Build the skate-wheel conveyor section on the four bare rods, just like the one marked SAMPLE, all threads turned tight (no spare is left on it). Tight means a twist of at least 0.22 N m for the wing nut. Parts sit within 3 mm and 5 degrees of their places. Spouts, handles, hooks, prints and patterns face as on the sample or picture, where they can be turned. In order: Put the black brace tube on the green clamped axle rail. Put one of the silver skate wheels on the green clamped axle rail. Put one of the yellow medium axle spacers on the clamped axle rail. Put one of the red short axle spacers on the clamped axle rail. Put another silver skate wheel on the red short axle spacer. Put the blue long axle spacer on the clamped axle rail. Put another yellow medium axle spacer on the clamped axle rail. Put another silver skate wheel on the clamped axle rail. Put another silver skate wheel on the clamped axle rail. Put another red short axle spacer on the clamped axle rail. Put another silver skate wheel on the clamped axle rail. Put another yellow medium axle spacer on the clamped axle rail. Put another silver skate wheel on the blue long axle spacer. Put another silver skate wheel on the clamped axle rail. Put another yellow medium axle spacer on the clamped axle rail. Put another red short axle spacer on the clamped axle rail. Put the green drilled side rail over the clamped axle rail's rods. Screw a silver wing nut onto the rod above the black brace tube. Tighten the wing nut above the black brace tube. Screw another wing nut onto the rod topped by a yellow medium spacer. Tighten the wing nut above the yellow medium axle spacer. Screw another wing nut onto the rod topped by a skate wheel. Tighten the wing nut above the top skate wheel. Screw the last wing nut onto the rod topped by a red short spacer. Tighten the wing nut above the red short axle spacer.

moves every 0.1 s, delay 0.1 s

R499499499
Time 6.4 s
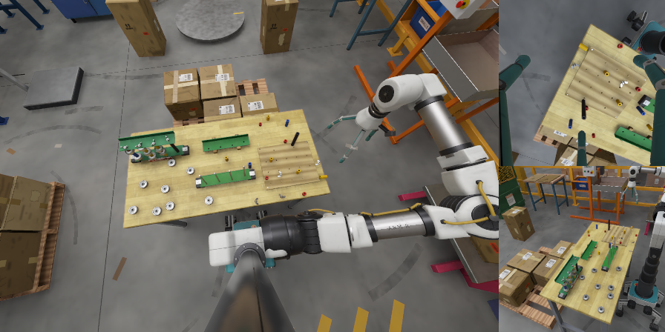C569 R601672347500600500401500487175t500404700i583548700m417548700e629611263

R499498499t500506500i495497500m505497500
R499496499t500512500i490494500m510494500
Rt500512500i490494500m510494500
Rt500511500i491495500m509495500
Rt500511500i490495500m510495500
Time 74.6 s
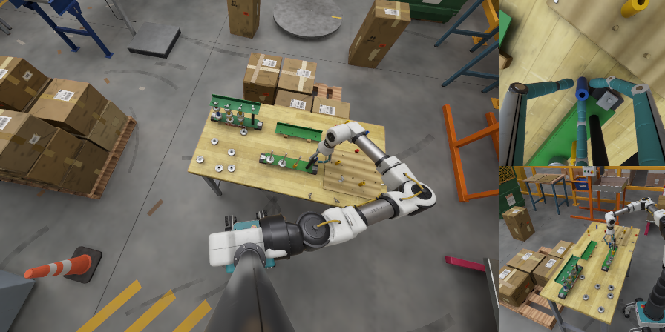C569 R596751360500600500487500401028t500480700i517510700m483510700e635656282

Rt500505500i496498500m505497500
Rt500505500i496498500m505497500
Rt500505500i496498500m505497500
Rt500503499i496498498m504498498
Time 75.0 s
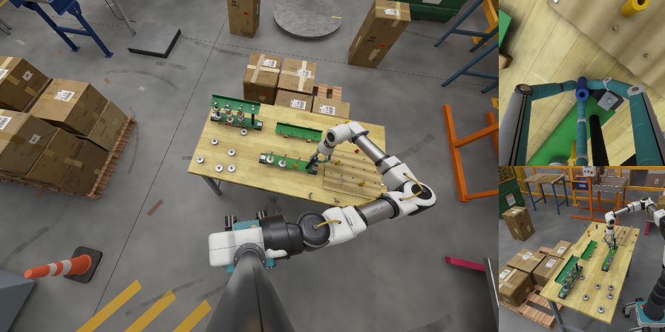C569 R596751360500600500487500401017t500486700i514508700m488507700e635656282

Rt500508497i489494496m510494496
Rt500512494i483490492m517491492
R499498499t500513495i482489492m518490492
R499493499
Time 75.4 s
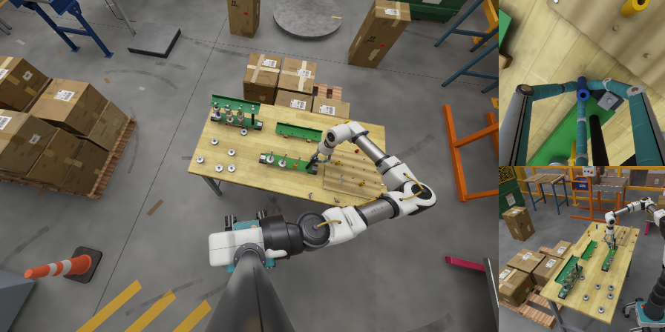C569 R596751360500600500487500401014t500488698i513507699m489506699e635656282

R499486499m517491493
R498475499
R495464498
R484453498
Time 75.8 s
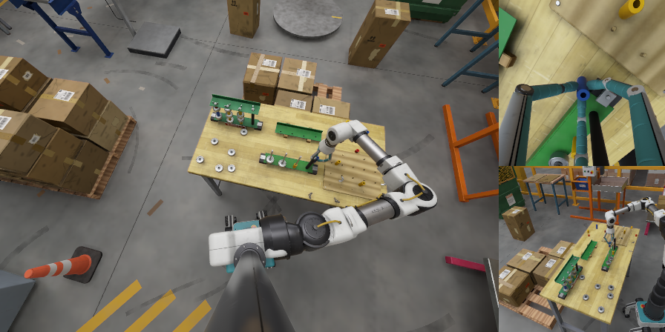C569 R596747360500600500487500401013t500488698i513507699m489506699e635656281

R471446498
R459443498
R451442498
R447444497
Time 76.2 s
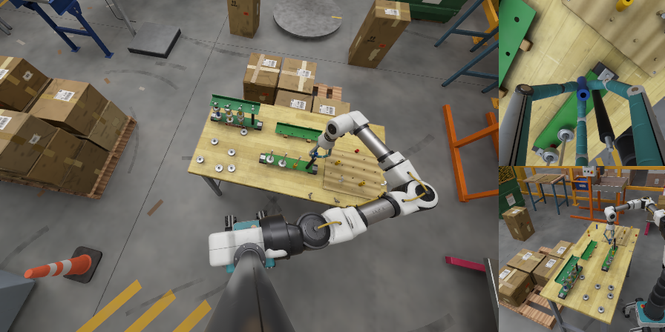C569 R588731360500600501487501401013t500488698i513507699m489506699e635654283

R444447497
R440452497
R437457497t500511497m518492493
R434460497
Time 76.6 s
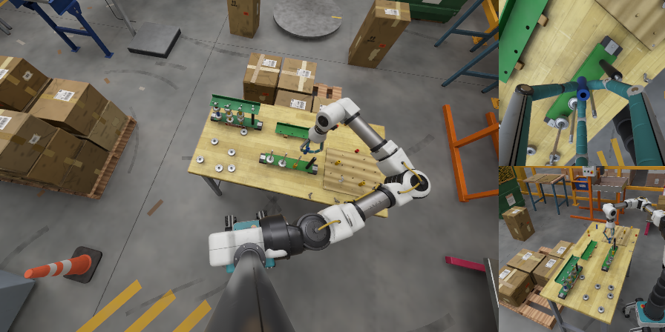C569 R571715359500600501487501401013t500488698i513507699m489506699e631652293

R432461497
R431466496
R429471496
R431481496
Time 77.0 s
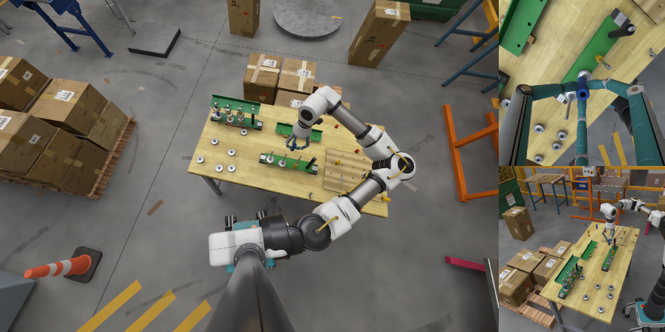C569 R550703359500600500487500401013t500487699i513507699m490506699e623650308

R435490497
R447499497
R461504497
R478505497i482491493m517492493
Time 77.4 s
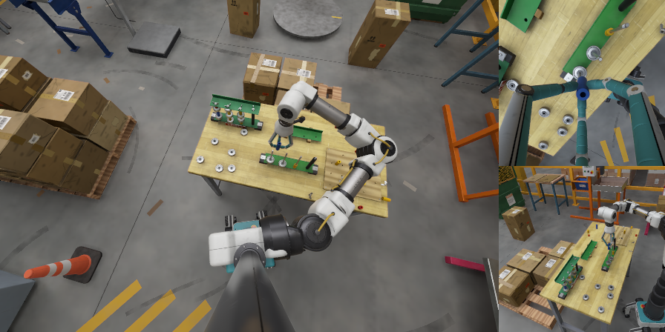C569 R532700358500600500487500401013t500487699i513507699m490506699e611649323

R489503498
hold
hold
hold
R499502499
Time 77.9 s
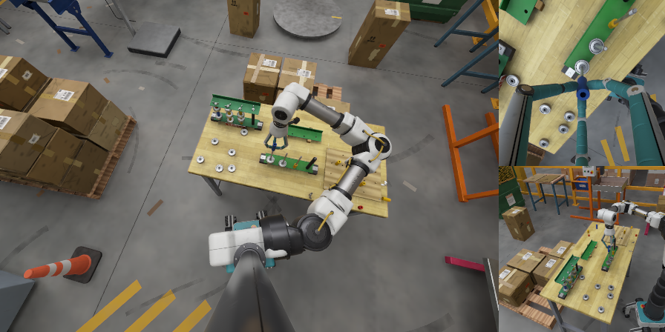C569 R528702358500600500487500401013t500488699i513507699m490506699e608649326

R499506499
R499510499
R499512499
R499516499
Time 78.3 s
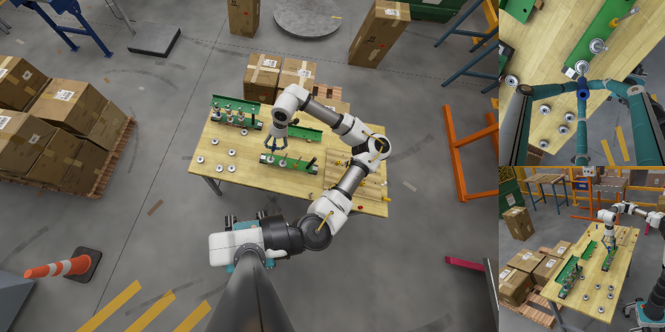C569 R528704358500600500487500401013t500488699i513507699m490506699e608650326

R499522499
R498531498
R499539498
R499545499
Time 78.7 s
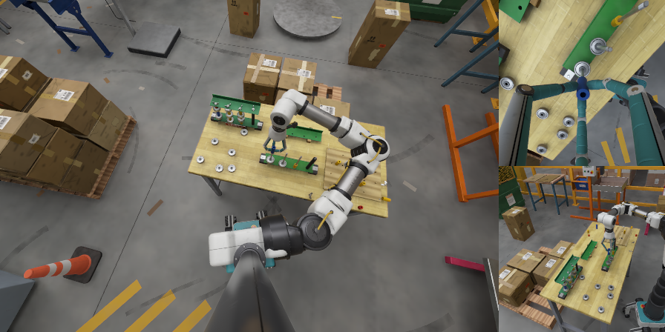C569 R528712358500600500487500401013t500488699i513507699m490506699e608653326

R499547499
R499545499i481490492m518493493
R499540498
R499531498
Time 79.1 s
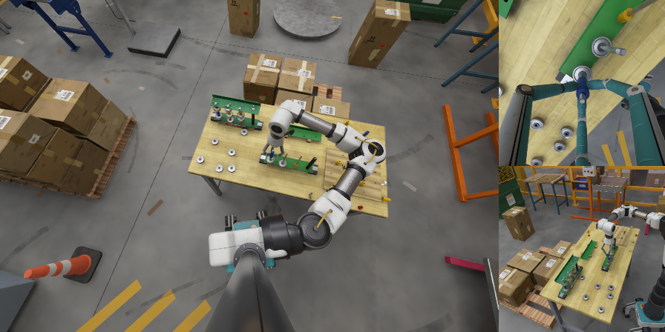C569 R527726358500600500487500401013t500488699i513507699m490506699e609659325

R499522498
R499513499
hold
hold
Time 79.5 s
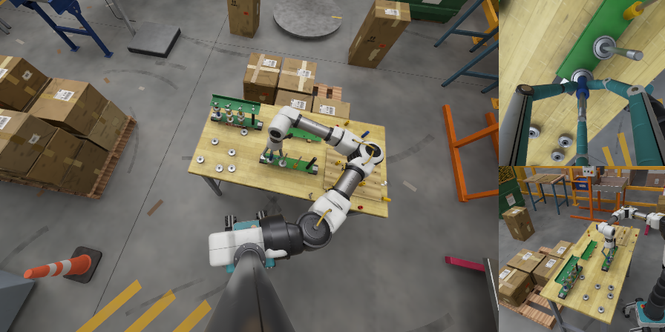C569 R527733358500600500487500401013t500487699i513507699m490506699e609662324

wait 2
Rt500508497i486493494m513495495
Rt500503499i495497498m505498498
Rt500499500i501500500m499500500
Rt500499500i501501500m499501500
Rt500498500i501501500m499501500
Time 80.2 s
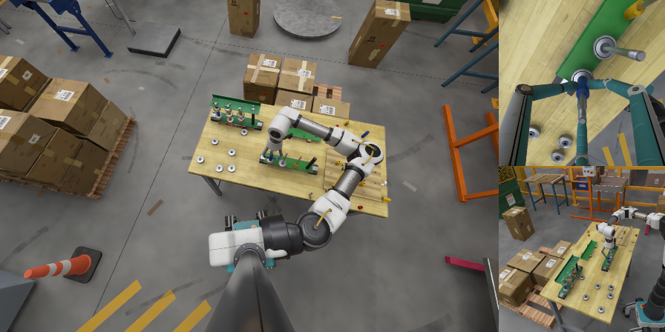C569 R527734358500600500487500401016t500487699i514508699m489507699e609663324

Rt500498500i502501500m498501500
Rt500494500i504503500m494503500
Rt500493500i505503500m493504500
Rt500494500
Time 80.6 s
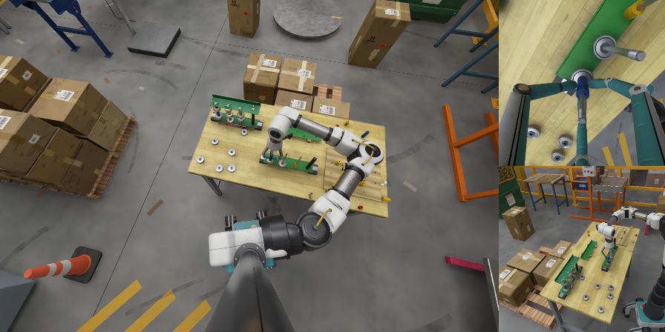C569 R527734358500600500487500401022t500483699i516509699m486509699e609663324

hold
R499498499
R499492499
R499483499
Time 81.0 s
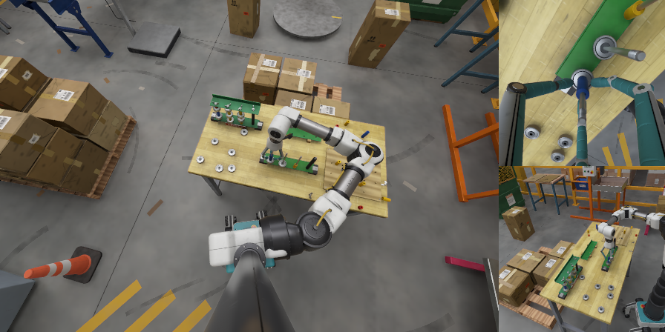C569 R527734358500600500487500401033t500477699i520512699m480512699e609663324

R499469498e501486500
R499456498e502481500
R502443498e503476499
R507437498
